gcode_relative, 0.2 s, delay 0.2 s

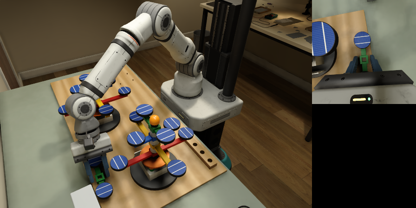R 643 334 883, 4 40 -91, 100 -9 0, 38. Camera 708 792 1508, -39 -67 -63, -87 50 0

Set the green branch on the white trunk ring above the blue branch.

G91 G1 X0.0 Y0.1 Z-0.3
